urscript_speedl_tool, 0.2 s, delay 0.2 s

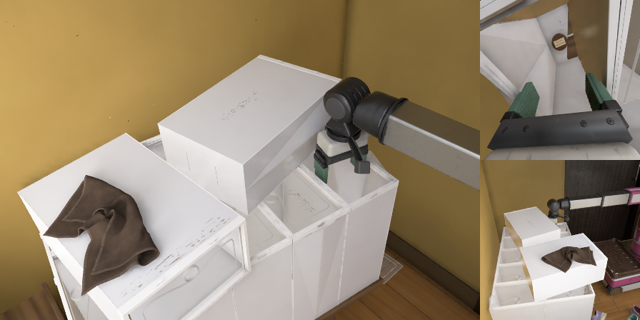R 167 669 741, -1 100 3, -93 0 -38, 80. Camera 1461, -5 64 76, 100 8 0

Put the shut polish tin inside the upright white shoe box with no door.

speedl(in_tool([0.037, -0.005, -0.163, 0.01, 0.03, 0.00]), a=5)
rq_move(0)
